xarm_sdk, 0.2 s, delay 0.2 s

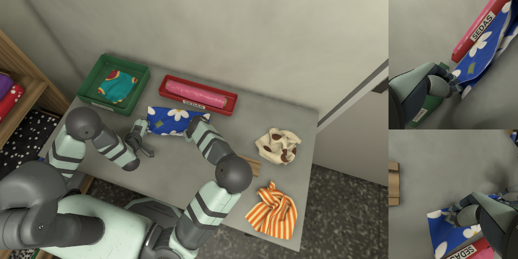R 512 -138 28, 54 -24 -81, -48 70 -53, 0, tips 12 33 105, 18 44 106, 4 44 105, -10 44 102. L 474 90 27, 40 11 -91, -90 -12 -41, 3, tips 13 -32 105, 17 -47 105, 3 -47 104, -11 -47 102. Base. Camera 141 -262 957, 39 15 -91, 34 -94 -1
right.set_servo_cartesian([511.9, -138.4, 27.7, -146.9, 15.0, -135.7])
right.set_gripper_position(0)
right.move_thumb(11.8, 32.9, 104.7)
right.move_index(17.5, 43.8, 106.0)
right.move_middle(3.6, 43.8, 105.2)
right.move_ring(-10.3, 44.1, 102.3)
left.set_servo_cartesian([473.5, 90.2, 26.5, -155.6, 2.8, -81.2])
left.set_gripper_position(27)
left.move_thumb(13.3, -31.8, 104.8)
left.move_index(17.3, -47.4, 105.1)
left.move_middle(3.3, -46.5, 104.5)
left.move_ring(-10.9, -46.6, 101.8)
base.move(0.0, 0.0, 0.0)

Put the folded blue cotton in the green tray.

right.set_servo_cartesian([512.0, -138.6, 27.9, -146.9, 15.0, -135.7])
right.set_gripper_position(192)
right.move_thumb(12.8, 24.4, 104.2)
right.move_index(17.5, 55.2, 105.0)
right.move_middle(3.3, 53.8, 105.2)
right.move_ring(-10.3, 54.5, 102.2)
left.set_servo_cartesian([473.4, 89.9, 26.7, -155.6, 2.8, -81.2])
left.set_gripper_position(169)
left.move_thumb(13.3, -24.8, 104.8)
left.move_index(17.3, -54.4, 105.1)
left.move_middle(3.4, -53.1, 105.7)
left.move_ring(-11.0, -54.5, 101.8)
